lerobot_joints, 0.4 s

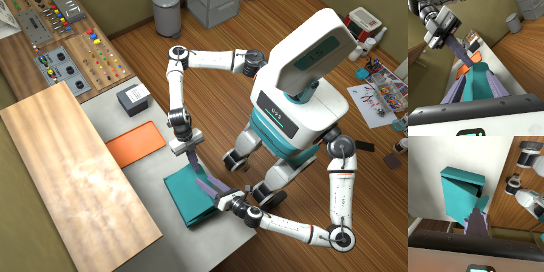R joints 88 44 -84 103 -76 68 -31, 467 -69 953, 3 50 -87, -100 5 -1, 0. L joints 62 50 -80 105 -50 28 -104, 465 -10 933, 15 -93 -33, -81 8 -58, 62. Torso joints 333. Base. Camera 752 281 2120, -31 -34 -89, -80 60 4
{"right_j1.pos": 87.8, "right_j2.pos": 44.2, "right_j3.pos": -83.7, "right_j4.pos": 102.9, "right_j5.pos": -75.9, "right_j6.pos": 68.5, "right_j7.pos": -30.6, "right_grip.pos": 0, "left_j1.pos": 62.1, "left_j2.pos": 49.6, "left_j3.pos": -80.0, "left_j4.pos": 105.3, "left_j5.pos": -50.2, "left_j6.pos": 28.3, "left_j7.pos": -104.3, "left_grip.pos": 48, "t1.pos": 333.4, "forward.pos": 0.0, "left.pos": 0.0, "turn_left.pos": 0.0}

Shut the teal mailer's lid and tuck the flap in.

{"right_j1.pos": 88.6, "right_j2.pos": 40.6, "right_j3.pos": -82.1, "right_j4.pos": 91.8, "right_j5.pos": -73.5, "right_j6.pos": 72.2, "right_j7.pos": -36.1, "right_grip.pos": 0, "left_j1.pos": 64.7, "left_j2.pos": 49.0, "left_j3.pos": -80.3, "left_j4.pos": 103.9, "left_j5.pos": -48.9, "left_j6.pos": 31.9, "left_j7.pos": -100.8, "left_grip.pos": 42, "t1.pos": 333.4, "forward.pos": 0.0, "left.pos": 0.0, "turn_left.pos": 0.0}
